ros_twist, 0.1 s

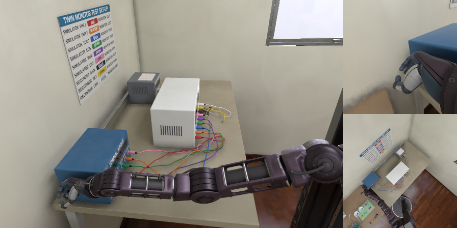R 330 -847 88, 65 -50 -57, -56 -83 9, 7, tips 14 25 90, 15 53 92, 5 37 62, -9 34 56, -18 32 50. Base. Camera 628 -305 666, -78 -37 -49, -41 91 -4

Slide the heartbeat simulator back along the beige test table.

twist: {linear: {x: -0.045, y: -0.017, z: 0.001}, angular: {x: 0.00, y: 0.00, z: 0.00}}
gripper: {position: 0.007}
thumb: {thumb_x: 0.000, thumb_y: 0.000, thumb_z: 0.000}
index: {index_x: 0.000, index_y: 0.000, index_z: 0.000}
middle: {middle_x: 0.000, middle_y: 0.000, middle_z: 0.000}
ring: {ring_x: 0.000, ring_y: 0.000, ring_z: 0.000}
little: {little_x: 0.000, little_y: 0.000, little_z: 0.000}
cmd_vel: {linear: {x: 0.000, y: 0.000}, angular: {z: 0.01}}
